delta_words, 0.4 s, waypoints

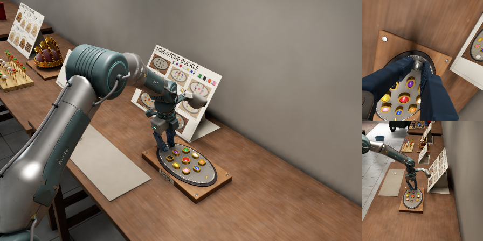R 9 736 985, 13 98 14, 67 -20 71, 23. Base. Camera 785, 4 54 84, 100 -7 0

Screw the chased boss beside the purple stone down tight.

R right 2 near 5 cw 31 close 11 B500500500
